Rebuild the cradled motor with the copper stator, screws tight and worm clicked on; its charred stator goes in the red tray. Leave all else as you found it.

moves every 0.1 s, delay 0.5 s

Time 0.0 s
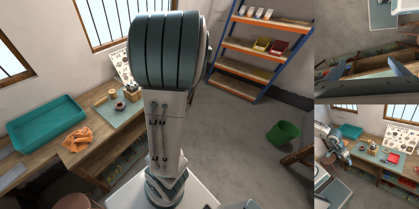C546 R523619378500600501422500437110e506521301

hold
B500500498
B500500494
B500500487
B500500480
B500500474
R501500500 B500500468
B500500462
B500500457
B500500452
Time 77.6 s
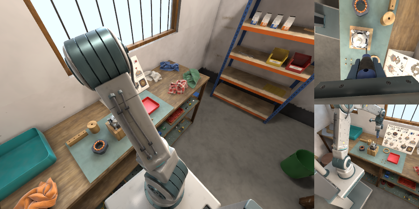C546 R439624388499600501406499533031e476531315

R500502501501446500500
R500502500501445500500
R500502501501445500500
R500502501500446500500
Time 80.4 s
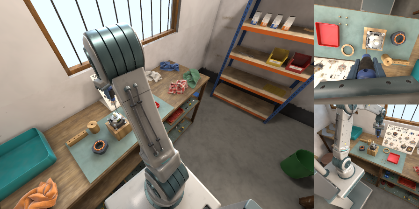C546 R439622388500600501433500426031e481530318

R500500500500553500500
R500500500500553500500
R500500500500553500500
R500500500500553500500e487504493
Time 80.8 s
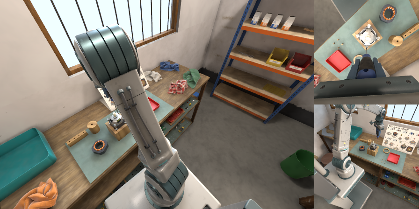C546 R439622388500600501400500497031e478530316

R500499500500552500500
R499499500500552500500
R500500500500553500500
R500501500500550500500
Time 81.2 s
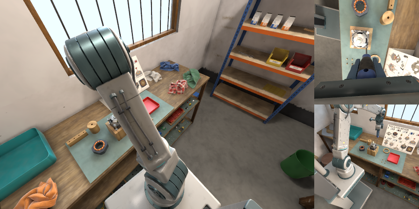C546 R439622388500600500428499570031e474531314

R500504500500531499500
R500507500
R501505501
R501502500500500500500
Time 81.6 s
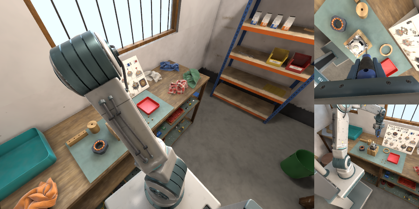C546 R439622388499600500499500600031e469532311

hold
R500502500
R500502500500496500500
R500502499500477500500
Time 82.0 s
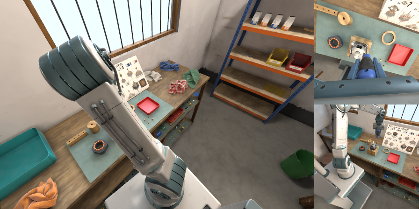C546 R439624388500600500536500593031e466534310

R500502499500457500500
R500502499500448500500
R500502500499446500500
R501502500499446500500
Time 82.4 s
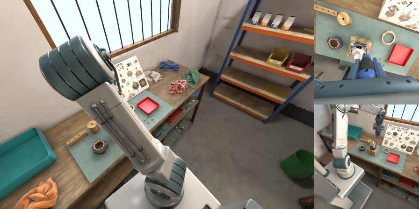C546 R439624388500600500536500593031e466533311

R501502500499446500500
R501502500500446500500
R501502500500446499500
R501502500500446499500
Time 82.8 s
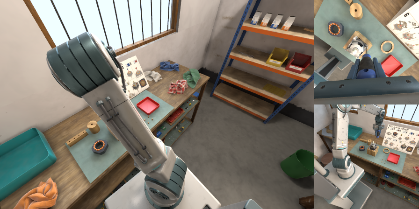C546 R439624388500600501476499597031e471532313

R501502500500446499500
R501502500500446500500
R501502501500446500500
R500502501500445499500
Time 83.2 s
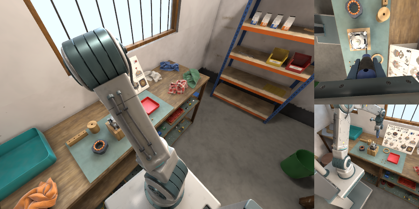C546 R439624388499600501414499550031e476531315

R500502501500445499500
R501502501501446500500
R501502500501446500500
R500502501501446500500
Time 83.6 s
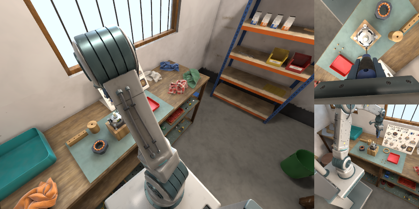C546 R439623388499600501407499464031e479530318

R500502501500446500500
R500502501500446500500e504500503
R500502501500446500500
R500502500501446500500
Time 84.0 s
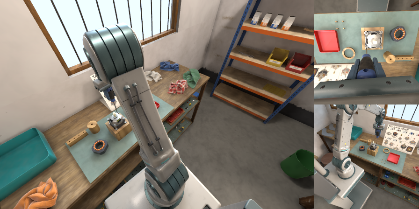C546 R439623388499600501462501408031e483530320

R500502500500446501500
R500502501500445501500
R499501501500449500500
R499498500500468500500
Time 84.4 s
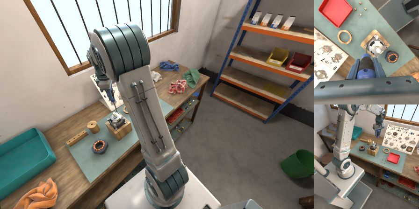C546 R439623388500600500530501405031e485530322

R500494500500492501500
R500494500501520501500
R501497500501541500500
R500500500500550500500
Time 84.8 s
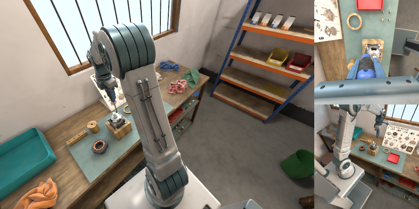C546 R439623388500600500589500455031e488530324

R500500501500553500500
R501499500500553500500
R501499500500553500500
R500500500499553500500
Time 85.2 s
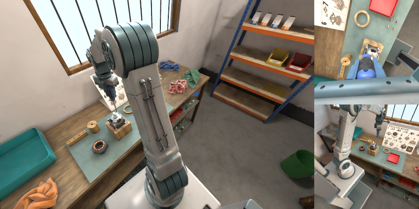C546 R439622388499600501587501451031e488529322

R500500500499553500500
R500500500500552500500
R500500499500552500500
R500499500500553500500
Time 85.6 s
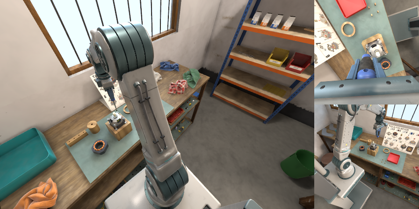C546 R440622388499600501517502401031e485529320

R500500500500553499500
R500500500500553499500
R500500500500553500500
R500499500500553500500e490501493
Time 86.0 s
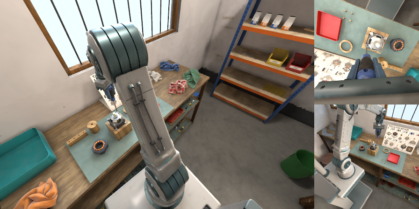C546 R439622388499600501450501414031e482529319

R500499500500553500500
R499500500501553500500
R500500500501553500500
R501500500500553500500
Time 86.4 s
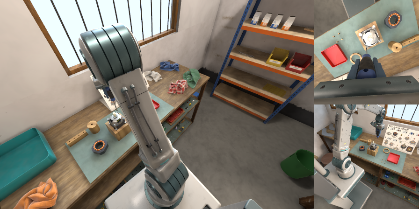C546 R439622388500600501403500476031e479530317

R501500500500552500500
R500500500500552500500
R500499500500553500500
R500499500500553500500
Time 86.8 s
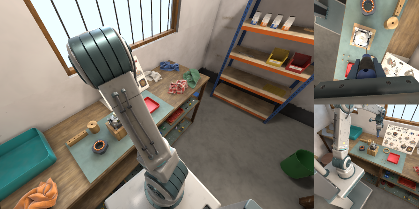C546 R439622388500600501415500553031e475531314

R500501500500549500500
R500504500500531500500
R500507500
R500506500
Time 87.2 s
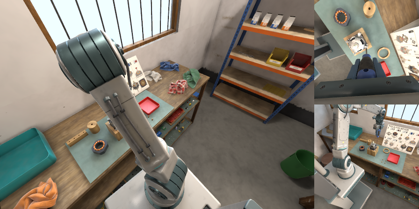C546 R439622388500600500479500598031e471532312

R500502500500500500500
hold
R500502500
R500502500500496500500
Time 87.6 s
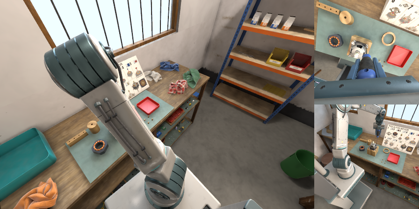C546 R439623388499600500535500594031e468533311

R500502499500478500500
R500502499500457500500
R500502499500448500500
R500502499500446500500
R500502500499446500500
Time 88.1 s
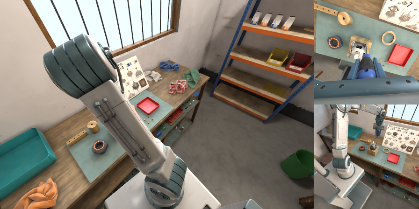C546 R439624388499600500535500594031e468533311

R501502500499446500500
R501502500500446500500
R501502500500446500500
R500502500500445499500
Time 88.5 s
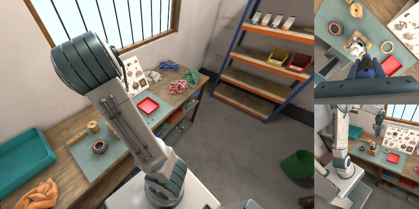C546 R439623388500600501475499597031e472531313

R500502501500445499500
R501502501500446500500
R501502501500446500500
R501502500500446500500
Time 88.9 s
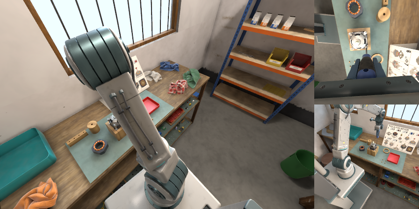C546 R439623388499600501413499550031e477530316

R500502500501446499500
R500502500501446500500e503500503
R500502501500445500500
R500502501500445500500
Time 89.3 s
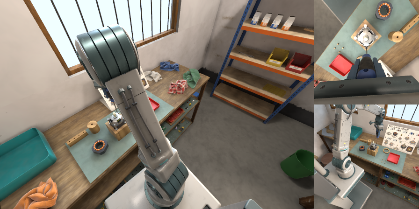C546 R439623388499600501407499462031e480530318

R500502501500446500500
R500502501501446500500
R500502501501446500500
R500502501500446500500
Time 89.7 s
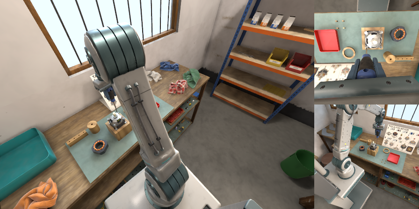C546 R439623388499600501454500411031e482530320

R500502501500446501500
R500502500500445501500
R500501500501449501500
R499498500500468500500
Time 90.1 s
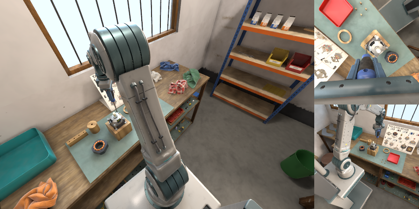C546 R439623388500600501532501405031e485530322

R499494500500492500500
R500494500500520500500
R501497501500541500500
R501499501500551500500
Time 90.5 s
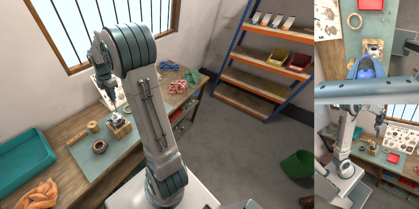C546 R439623388500600501590501457031e489530324

R500500501500553500500
R500500500500553500500
R500500499500552500500
R500500500500552500500
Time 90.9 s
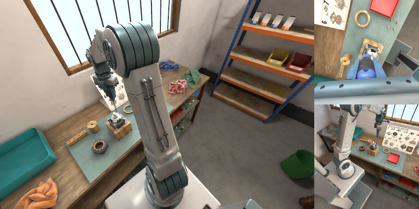C546 R439622388500600501588501453031e488530323

R500499500500553499500
R501499500500553499500
R500500500500553500500
R500500500500553500500
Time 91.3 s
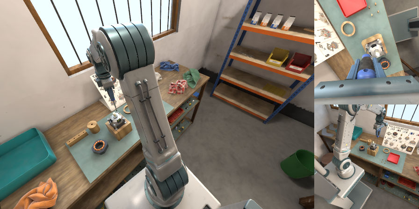C546 R439622388499600501528501404031e486529321

R500500500500553500500
R500500500500553500500
R501500499500553500500
R500499499500553500500
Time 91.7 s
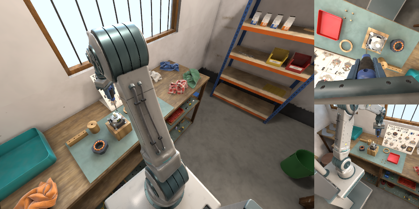C546 R440622388500600501451501413031e483530319

R500499500500552500500
R500500500500552500500e489502493
R500500500500553500500
R499500500500553500500
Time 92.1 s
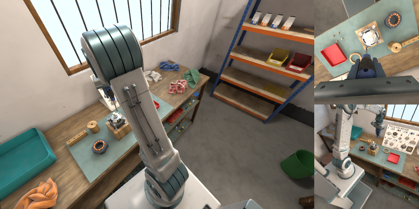C546 R439622388500600501403500475031e480530317

R500500500500553499500
R500500500500553499500
R500499500501553500500
R500499500501553500500
